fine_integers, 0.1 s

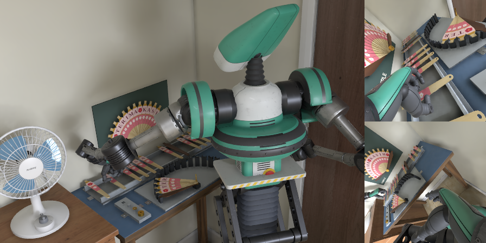R 180 -84 108, -17 96 -23, 85 2 -53, 96, tips 15 -12 123, 21 106 124, 4 106 125, -13 107 122, -28 104 102. L 367 524 38, -1 0 -100, -54 84 0, 18, tips 17 -23 106, 17 -70 108, 6 -44 74, -10 -40 66, -21 -39 59. Base. Camera -1208 464 1015, 89 -15 -42, -19 -98 -6
18048,-8443,10780,-15361,-10207,-5858,9600,1494,-1205,12306,2111,10568,12423,395,10636,12531,-1255,10672,12162,-2816,10437,10222,36722,52381,3751,8730,-30032,14,1840,1702,-2342,10603,1696,-6990,10821,631,-4375,7388,-1011,-3994,6591,-2124,-3901,5936,0,0,0

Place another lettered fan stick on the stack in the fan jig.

18049,-8459,10778,-15364,-10229,-5839,9600,1492,-1200,12307,2112,10562,12425,393,10631,12533,-1256,10666,12164,-2816,10434,10224,36584,52214,3480,8737,-30034,10,1812,1697,-2338,10602,1694,-6995,10817,633,-4376,7398,-1018,-3985,6582,-2089,-3899,5939,1,-9,1
